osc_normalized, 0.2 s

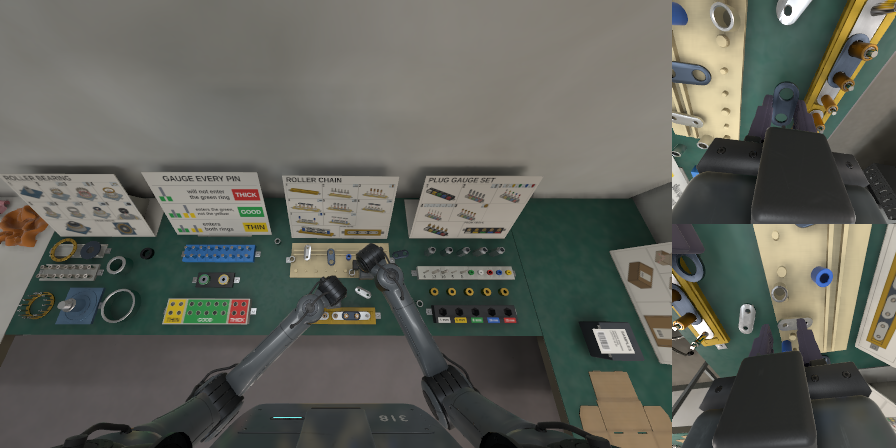R 365 -102 84, 0 0 -100, 100 0 0, 36. L 274 11 69, 1 0 -100, -100 -8 -1, 32. Base. Head 0 69. Camera 216 0 950, 36 0 -93, 0 -100 0

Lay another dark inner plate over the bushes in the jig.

[0.001, 0.018, -0.001, 0.000, 0.000, 0.000, 0.23, -0.007, 0.047, 0.103, -0.002, 0.010, -0.088, 0.49, 0.000, 0.000, 0.000, 0.000, 0.000]
